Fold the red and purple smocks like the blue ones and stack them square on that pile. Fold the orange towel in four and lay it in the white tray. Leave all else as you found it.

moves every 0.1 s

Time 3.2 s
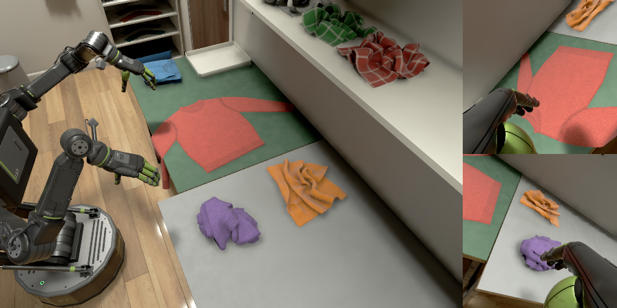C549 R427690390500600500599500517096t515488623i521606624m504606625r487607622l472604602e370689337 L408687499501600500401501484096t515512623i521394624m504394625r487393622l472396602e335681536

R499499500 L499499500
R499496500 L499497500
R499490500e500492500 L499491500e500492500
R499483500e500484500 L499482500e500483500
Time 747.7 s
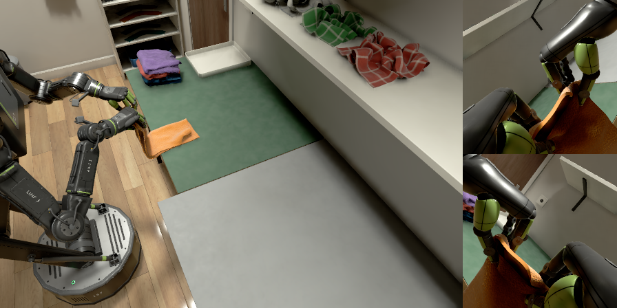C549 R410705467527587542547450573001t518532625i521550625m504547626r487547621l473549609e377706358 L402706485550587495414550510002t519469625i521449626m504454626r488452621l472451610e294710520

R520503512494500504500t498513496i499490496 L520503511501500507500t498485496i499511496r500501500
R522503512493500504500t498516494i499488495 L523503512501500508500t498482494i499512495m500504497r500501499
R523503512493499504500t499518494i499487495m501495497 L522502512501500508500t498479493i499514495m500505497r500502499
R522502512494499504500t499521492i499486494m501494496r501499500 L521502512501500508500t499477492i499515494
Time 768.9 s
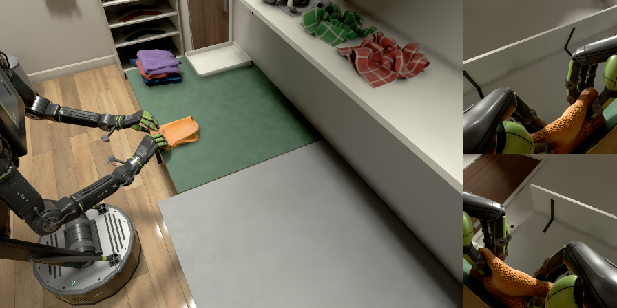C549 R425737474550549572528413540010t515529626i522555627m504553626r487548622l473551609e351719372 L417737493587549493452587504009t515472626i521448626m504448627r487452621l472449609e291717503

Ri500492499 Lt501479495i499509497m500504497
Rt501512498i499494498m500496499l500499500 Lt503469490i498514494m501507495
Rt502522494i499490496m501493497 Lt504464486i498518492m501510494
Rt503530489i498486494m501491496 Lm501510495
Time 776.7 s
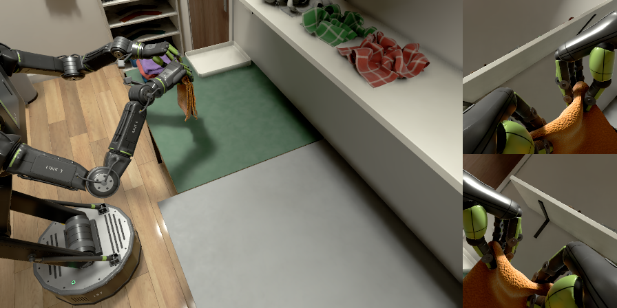C549 R456668490541569559540428557006t515531625i522551626m505552626r487547622l473549609e403686384 L448668508572569494431572506006t515468626i521448626m505447626r487452622l472452609e331687531

hold
hold
hold
hold
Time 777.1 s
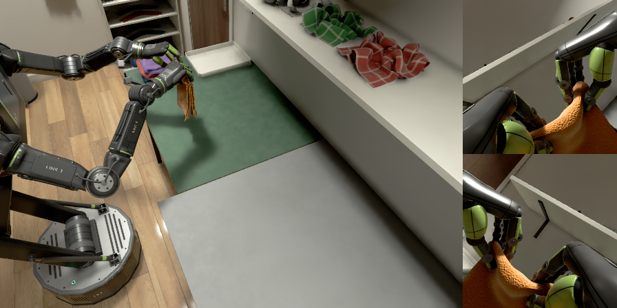C549 R456668490541569559540428557006t515531625i522551626m505552626r487547622l473549609e403686384 L448668508572569494431572506006t515468626i521448626m505447626r487452622l472452609e331687531

hold
hold
hold
hold
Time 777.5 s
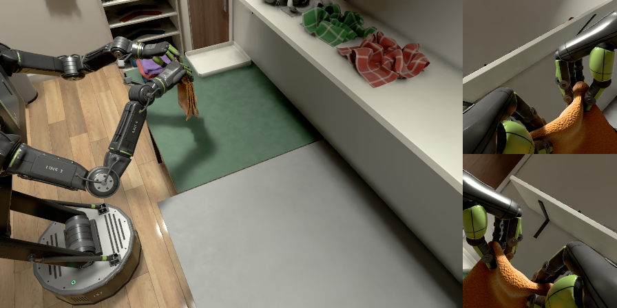C549 R456668490541569559540428557006t515531625i522551626m505552626r487547622l473549609e403686384 L448668508572569494431572506006t515468626i521448626m505447626r487452622l472452609e331687531

hold
hold
hold
hold
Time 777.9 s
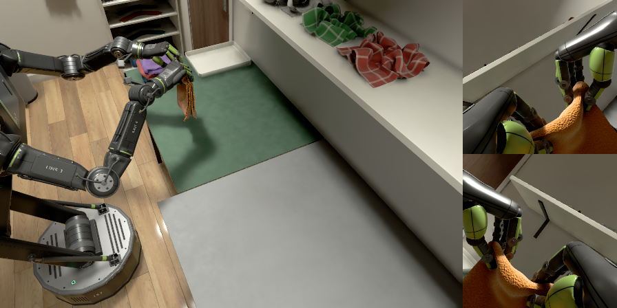C549 R456668490541569559540428557006t515531625i522551626m505552626r487547622l473549609e403686384 L448668508572569494431572506006t515468626i521448626m505447626r487452622l472452609e331687531

hold
hold
hold
hold
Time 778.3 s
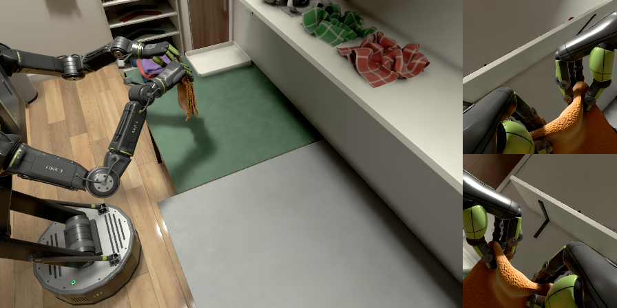C549 R456668490541569559540428557006t515531625i522551626m505552626r487547622l473549609e403686384 L448668508572569494431572506006t515468626i521448626m505447626r487452622l472452609e331687531

hold
hold
hold
hold
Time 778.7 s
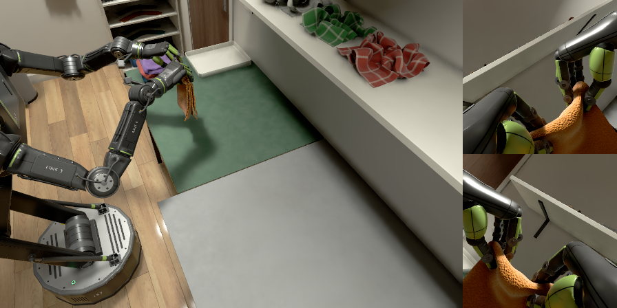C549 R456668490541569559540428557006t515531625i522551626m505552626r487547622l473549609e403686384 L448668508572569494431572506006t515468626i521448626m505447626r487452622l472452609e331687531

hold
hold
hold
hold
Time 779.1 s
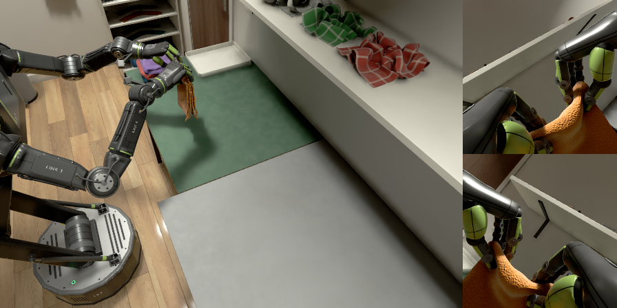C549 R456668490541569559540428557006t515531625i522551626m505552626r487547622l473549609e403686384 L448668508572569494431572506006t515468626i521448626m505447626r487452622l472452609e331687531

hold
hold
hold
hold
B502503500
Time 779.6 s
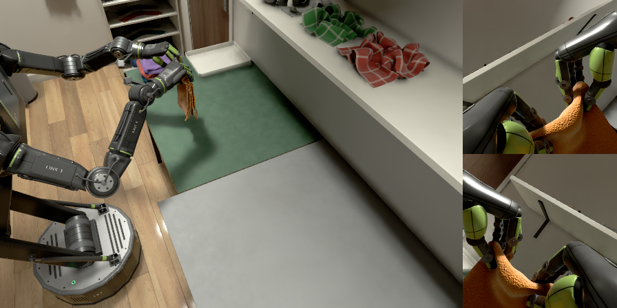C549 R456668490541569559540428557006t515531625i522551626m505552626r487547622l473549609e403686384 L448668508572569494431572506006t515468626i521448626m505447626r487452622l472452609e331687531

B506509501
L499499501500500501500 B511516501
B516523501
B520529502
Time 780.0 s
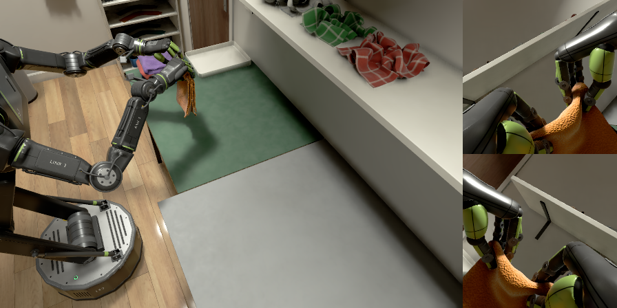C549 R458668498541569559540428557006t515531625i522551626m505552626r487547622l473549609e404686392 L449668516571570494431572506006t515468626i521448626m505447626r487452622l472452609e332686539

B524535503
B528540503
B531544503
B534549503
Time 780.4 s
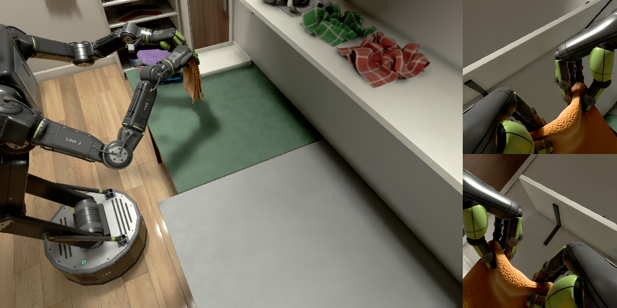C549 R460668520541569559539428557006t515531625i522551626m505552626r487547622l473549609e408686413 L452668538572570495431572506006t515468626i521448626m505447626r487452622l472452609e335686560

B536552503
B537554503
B539556504
B540557504
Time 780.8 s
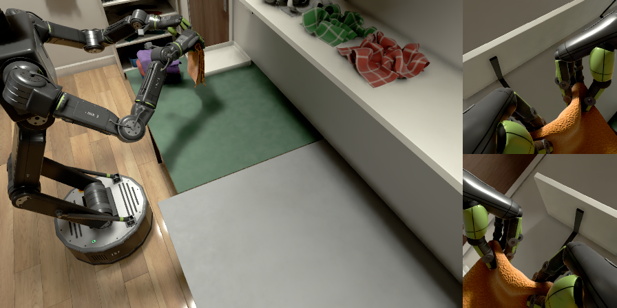C549 R464668551540569560539428558006t515531625i522551626m505552626r487547622l473549609e413686443 L455668569572570495430572505006t515468626i521448626m505447626r487452622l472452609e338686589

B539557504
B538556503
B538555503
B536552504
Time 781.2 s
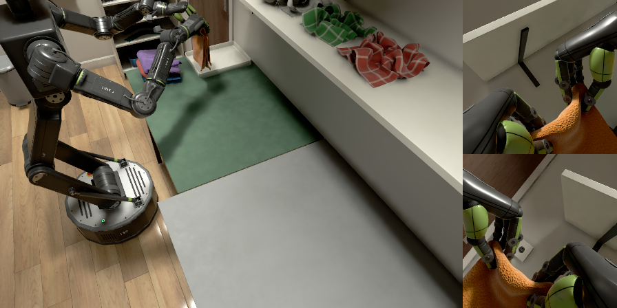C549 R467668583540569560538428558006t515531625i522551626m505552626r487547622l473549609e417686474 L458668601572570496430572504006t515468626i521448626m505447626r487452622l472452609e341687619

B534549504
B531545503
B528540502
B524534502
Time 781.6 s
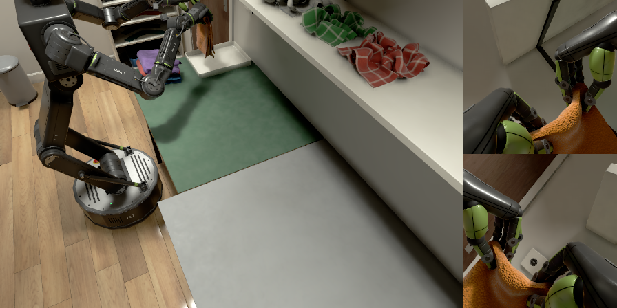C549 R469668609539570560537428559006t515531625i522551626m505552626r487547622l473549609e420686499 L460668627572570497430572503006t515468626i521448626m505447626r487452622l472452609e343687644

B520529502
B516523502
B511516501
B507509500
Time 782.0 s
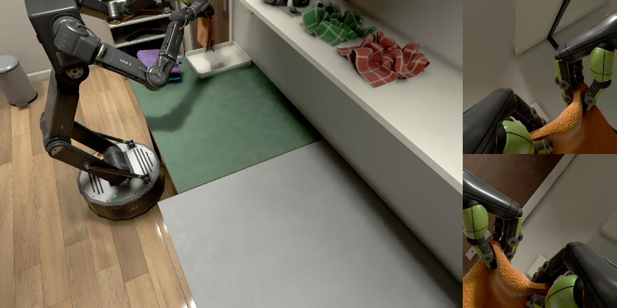C549 R471668622539570561537428559006t515531625i522551626m505552626r487547622l473549609e422686512 L462668640572570497430572503006t515468626i521448626m505447626r487452622l472452609e344687656

hold
hold
hold
hold
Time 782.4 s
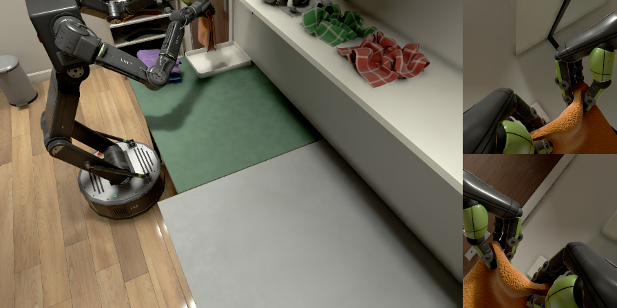C549 R471668622539569561537428559006t515531625i522551626m505552626r487547622l473549609e422686513 L462668640572570497430572503006t515468626i521448626m505447626r487452622l472452609e344687657

hold
hold
hold
hold
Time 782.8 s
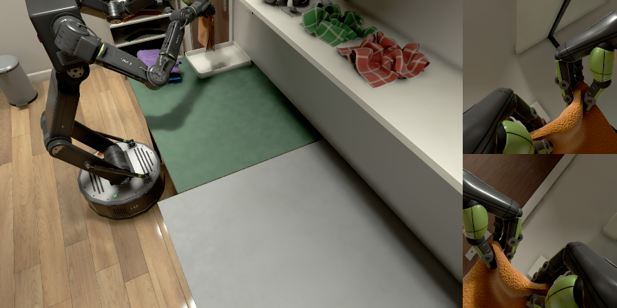C549 R471668623539570561537428559006t515531625i522551626m505552626r487547622l473549609e423686514 L462668641572570497430572503006t515468626i522448626m505447626r487452622l472452609e344686657

hold
hold
hold
hold
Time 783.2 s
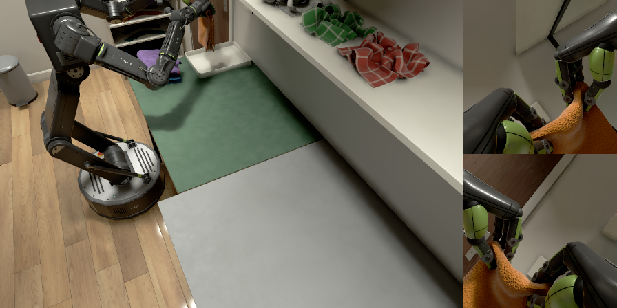C549 R471668623539569561537428559006t515531625i522551626m505552626r487547622l473549609e423686513 L462668640572570497430572503006t515468626i521448626m505447626r487452622l472452609e344687657

hold
hold
hold
hold
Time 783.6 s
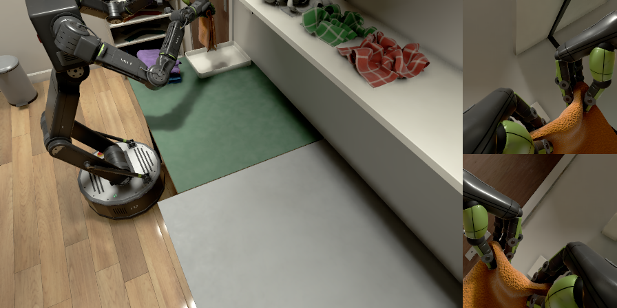C549 R471668623539569561537428559006t515531625i522551626m505552626r487547622l473549609e423686513 L462668640572570497430572503006t515468626i521448626m505447626r487452622l472452609e344687657

hold
hold
hold
hold
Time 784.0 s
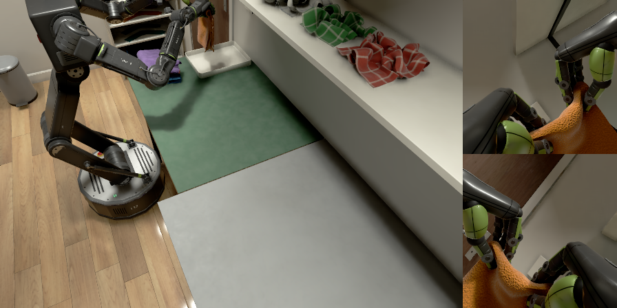C549 R471668623539569561537428559006t515531625i522551626m505552626r487547622l473549609e423686513 L462668640572570497430572503006t515468626i521448626m505447626r487452622l472452609e344687657

hold
hold
hold
hold
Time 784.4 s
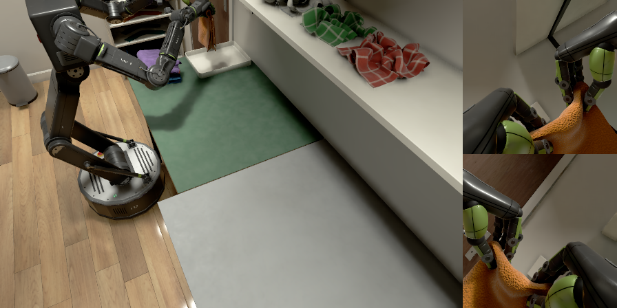C549 R471668623539569561537428559006t515531625i522551626m505552626r487547622l473549609e423686513 L462668640572570497430572503006t515468626i521448626m505447626r487452622l472452609e344687657

hold
hold
hold
R503499502501500499500 L503499502500500499500
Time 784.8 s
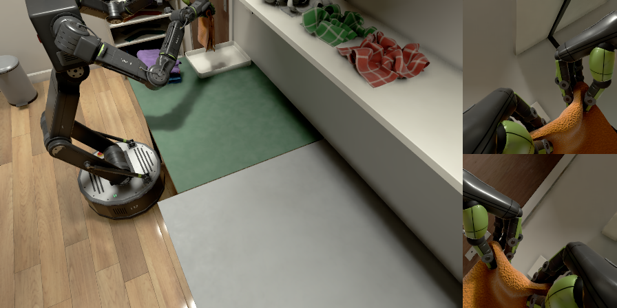C549 R471668623539569561537428559006t515531625i522551626m505552626r487547622l473549609e423686513 L462668640572570497430572503006t515468626i521448626m505447626r487452622l472452609e344687657

R508499504502501499500 L508499505500499498500
R513499507502502499500 L513499507500499497500
R516499509503502498500 L516498509500499496500
R518498510504502497500 L518498510500499496500
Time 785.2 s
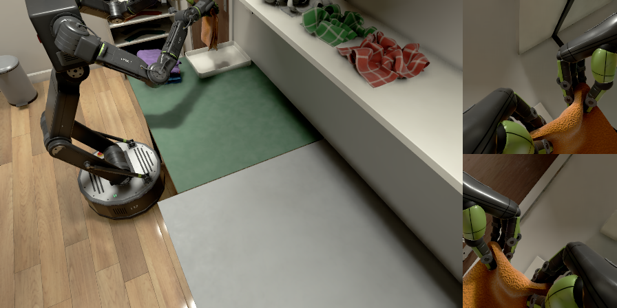C549 R477668626541567562537425555006t515531625i522551626m505552626r487547622l473549609e422685517 L468668644575566498434575502006t515468626i522448626m505447626r487452622l472452609e347685656

R518498509504502497500 L518499510500499496500
R517498509503502497500 L517498510500498495500
R517499509503502497500 L517499510500498495500
R518499509504502497500 L517498511500499495500
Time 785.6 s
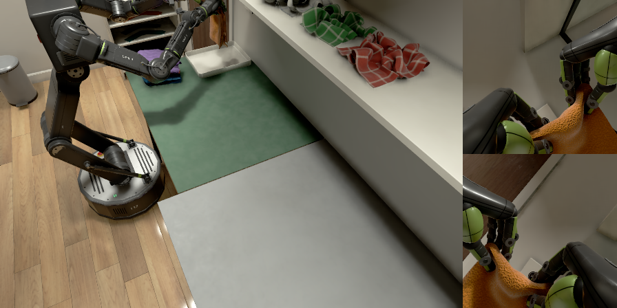C549 R486668631546562564535421550006t515531625i522552626m505552626r487547622l473549609e423683523 L477668649579561499439579501006t515468626i522448626m505447626r487452622l472452609e352682654

R518499510504502498500 L518498510500499496500
R518499510503502498500 L518498511500498496500
R517498509503503497500 L517499510500498495500
R517498509504503497500 L517499510500499495500
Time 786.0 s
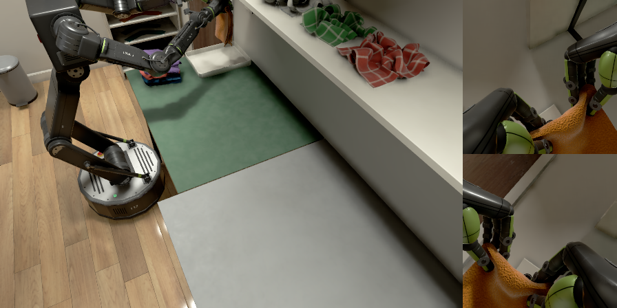C549 R494668635550557566534418545006t515531625i522552626m505553627r487548622l473549609e423680530 L485668654583556500444583500006t515468626i522448626m505447627r487452622l472452609e358676653

R517498510504502497500 L517499510500499496500
R518499510503502497500 L517498512501498496500
R517499509503502497500 L516498511500498496500
R515499508503502497500 L514497510500498496500
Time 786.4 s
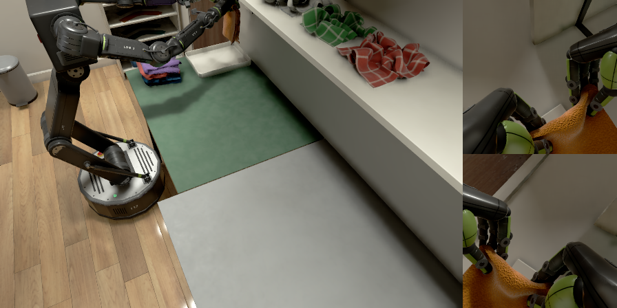C549 R503668640554551567532414540006t515531625i522552626m505553627r487548622l473549609e423673538 L494668658586551502449586499006t515468626i522448626m505446627r487452622l472452609e365663653

R513498506503502498500 L512497508501498496500
R509498504502502498500 L509498505501499497500
R505498502502501499500 L504496502
R501498500 L499494499500500499500
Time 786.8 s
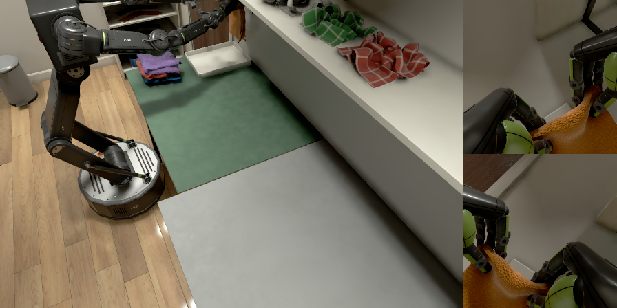C549 R509668643556547568530412536006t515532625i522552626m505553627r487548622l473549609e423665546 L500668662588548503453588499005t515468626i522448626m505446627r487452622l472452609e374655642

L496497498500499499500
hold
hold
hold
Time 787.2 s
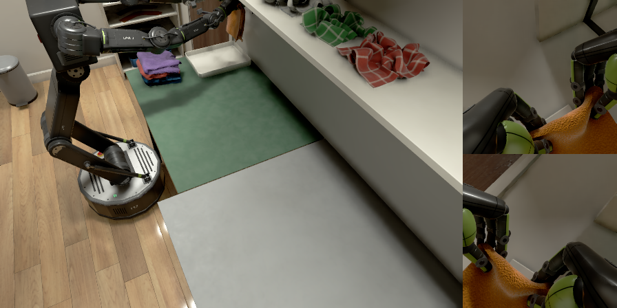C549 R509668643556547568530412536006t515532625i522552626m505553627r487548622l473549609e423664547 L500667662588547503453588498005t515468626i522447626m505446627r487452622l472452609e375655641

L496498498
R496498497
R495498496
hold
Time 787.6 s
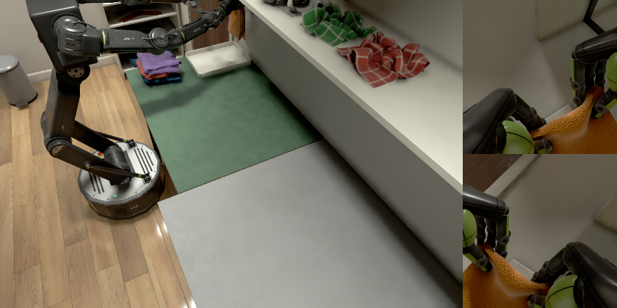C549 R509668643556547568530412536006t515532625i522552626m505553627r487548622l473549609e423665546 L500668662588547503453588498005t515468626i522447626m505446627r487452622l472452609e375655640

hold
R496498498500500499500
hold
hold
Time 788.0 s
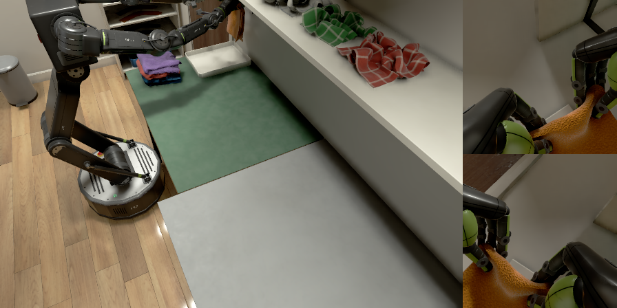C549 R508668643557547568530412536006t515532625i522552626m505553627r487548622l473549609e423666545 L500668662588547503453588498005t515468626i522447626m505446627r487452622l472452609e375655640

R497499498 L495500498
R497504498e499503504 L495505498e501506497
R497512499e499511504 L495512498e501514498
R497520498e499517503 L496518498e502521496
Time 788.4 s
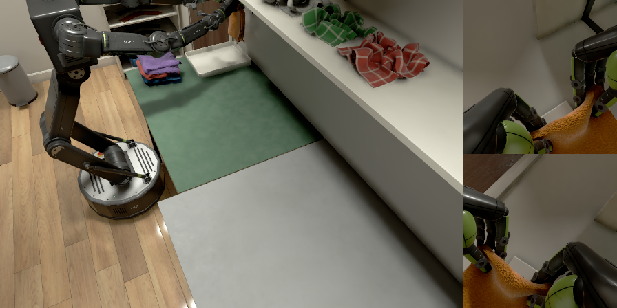C549 R508671643557547568530412536006t515532625i522552626m505553627r487548622l473549609e423669546 L500671662588547503453588498005t515468626i522447626m505446627r487452622l472452609e375658640

R497523498e499518504 L496522498e504523491
R497523498e499518504 L496523497e504523490
R497522498e499518504 L496521498e502523495
R497520498e499519503 L496520498e500523498
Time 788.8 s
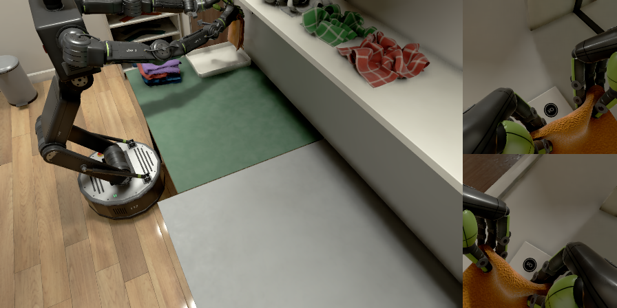C549 R508682643557547568530412536006t515532625i522552626m505553627r487548622l473549609e422678546 L500682662588547503453588498005t515468626i522447626m505446627r487452622l472452609e376668637

R497519499e499518503 L495519498e500523500
R497518499e500517503 L495518498e500522500
R497518498e500517502 L496518499e500521500
R498518498e500518502 L496517498e500520501
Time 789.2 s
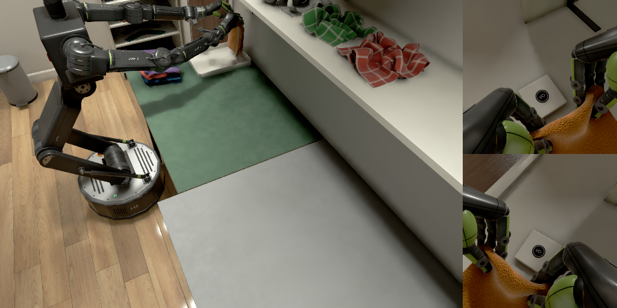C549 R508691643557547568530412536006t515532625i522552626m505553627r487548622l473549609e422688546 L500691662588547503453588498005t515468626i522447626m505446627r487452622l472452609e376678637

R498514498e500518501 L496513498e497519507
R497506499e501512500 L496507498e497513508
R497501498 Le500505504
hold
